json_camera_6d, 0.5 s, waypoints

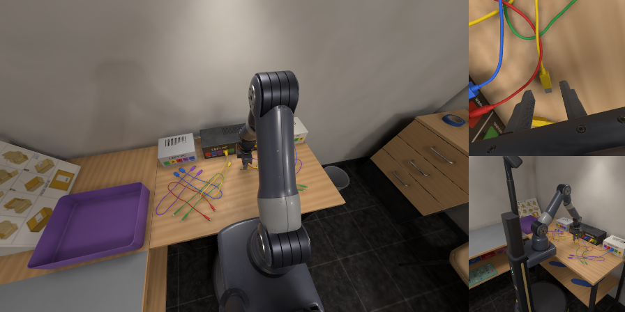R 56 44 865, -1 61 79, 13 79 -60, 39. Base. Head -12 53. Camera 770, 0 -61 -80
{"arm": {"position": [0.056, 0.044, 0.865], "rotation": [0.992, -0.095, 0.088, 0.129, 0.787, -0.603], "gripper": 0.039}, "base": [0.000, 0.000, 0.000], "head": [-0.203, 0.919]}

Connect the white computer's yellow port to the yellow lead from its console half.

{"arm": {"position": [0.059, 0.066, 0.892], "rotation": [0.999, -0.042, 0.025, 0.049, 0.790, -0.611], "gripper": 0.022}, "base": [0.000, 0.000, 0.000], "head": [-0.203, 0.919]}
